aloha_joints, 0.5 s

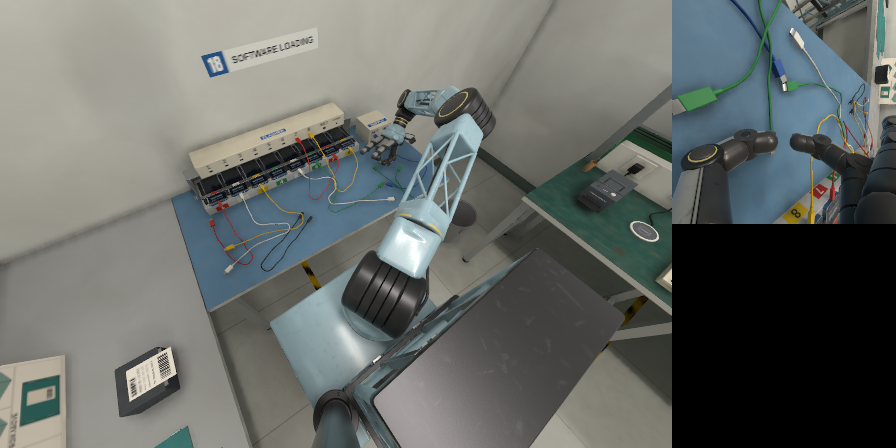R joints 68 74 40 60 -17 98 -127, 550 -476 843, -27 67 -69, 5 73 69, 13, tips 0 -20 157, 30 123 158, 0 17 159, -30 124 158. Torso joints 493. Base. Camera -3 163 1630, 44 -30 -85, -57 -82 0
[1.182, 1.294, 0.703, 1.044, -0.304, 1.704, -2.217, 0.09, 0.000, -0.020, 0.157, 0.030, 0.123, 0.158, 0.000, 0.017, 0.159, -0.030, 0.124, 0.158, 0.493, 0.000, 0.000, 0.000]

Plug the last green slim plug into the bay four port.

[1.231, 1.015, 0.698, 1.465, -0.470, 1.167, -2.167, 0.10, 0.000, -0.020, 0.158, 0.030, 0.125, 0.157, 0.000, 0.018, 0.160, -0.030, 0.125, 0.157, 0.493, 0.000, 0.000, 0.000]
